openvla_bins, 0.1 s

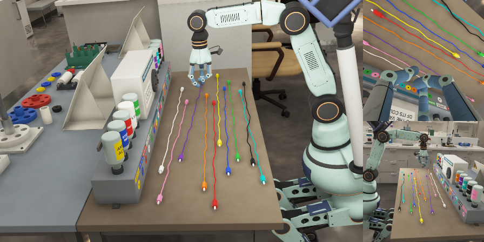R 84 -155 1481, 9 89 44, -8 45 -89, 18, tips 0 -19 147, -10 -6 127, -17 10 146. Base. Camera 767, -9 -88 -47

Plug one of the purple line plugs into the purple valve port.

123 138 121 122 135 133 32 128 128 128 128 128 128 128 128 128 128 128 128
